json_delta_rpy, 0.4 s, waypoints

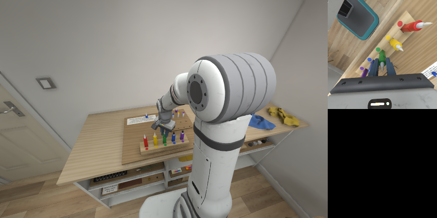R 433 40 141, 1 0 -100, 68 73 1, 20. Base. Camera 8 133 679, 77 -16 -62, -20 -98 0

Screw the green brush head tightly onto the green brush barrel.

{"arm": {"position": {"x": 0.1, "y": -0.5, "z": -1.3}, "rotation": {"roll": 0.1, "pitch": 0.1, "yaw": -54.7}, "grip": 0.00}, "base": {"forward": 0.1, "left": 0.0, "turn_left": 0.0}}
